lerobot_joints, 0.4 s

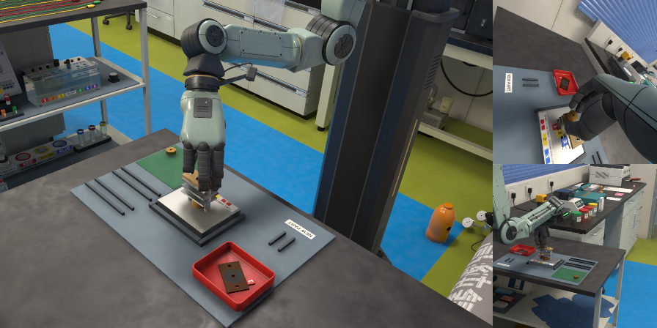R joints 9 8 96 31 -83 -57, 577 34 114, 1 0 -100, 65 76 0, 30, tips 19 32 148, 31 80 150, 8 81 150, -14 49 79. Torso joints 762. Base. Camera 1066 585 641, -61 -57 -56, -71 70 8
{"j1.pos": 9.4, "j2.pos": 8.1, "j3.pos": 95.5, "j4.pos": 31.1, "j5.pos": -83.0, "j6.pos": -57.1, "grip.pos": 26, "thumb_x.pos": 19.4, "thumb_y.pos": 31.7, "thumb_z.pos": 148.2, "index_x.pos": 30.7, "index_y.pos": 80.4, "index_z.pos": 149.9, "middle_x.pos": 8.4, "middle_y.pos": 80.6, "middle_z.pos": 149.7, "ring_x.pos": -13.5, "ring_y.pos": 48.7, "ring_z.pos": 79.3, "t1.pos": 761.8, "forward.pos": 0.0, "left.pos": 0.0, "turn_left.pos": 0.0}

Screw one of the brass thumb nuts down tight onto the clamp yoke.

{"j1.pos": 10.8, "j2.pos": 15.3, "j3.pos": 85.9, "j4.pos": 37.1, "j5.pos": -94.9, "j6.pos": -78.3, "grip.pos": 26, "thumb_x.pos": 19.3, "thumb_y.pos": 31.1, "thumb_z.pos": 148.4, "index_x.pos": 30.7, "index_y.pos": 80.3, "index_z.pos": 149.9, "middle_x.pos": 8.5, "middle_y.pos": 80.5, "middle_z.pos": 149.7, "ring_x.pos": -13.5, "ring_y.pos": 48.7, "ring_z.pos": 78.8, "t1.pos": 761.8, "forward.pos": -0.2, "left.pos": 0.0, "turn_left.pos": 0.0}
